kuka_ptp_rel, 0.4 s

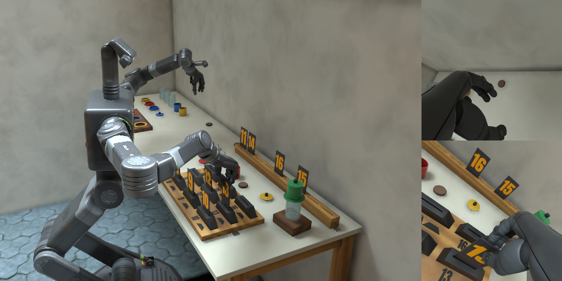R joints 109 79 -107 133 -118 57 -131, 411 -263 156, 6 1 -100, 97 25 6, 0, tips 15 38 124, 24 51 125, 6 51 125, -10 43 56, -22 42 51. L joints 105 80 -77 108 62 -105 72, 423 500 290, 0 0 -100, -57 -82 0, 49, tips 15 -15 125, 24 -79 126, 6 -78 125, -10 -40 66, -21 -39 60. Torso joints 266. Base. Camera 137 -1450 850, 16 90 -40, 98 -18 -1

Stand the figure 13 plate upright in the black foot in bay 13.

R: PTP_REL {A1 -0.06, A2 -0.10, A3 -0.02, A4 -0.34, A5 0.07, A6 -0.17, A7 -0.20}
R: GRIP(0.5)
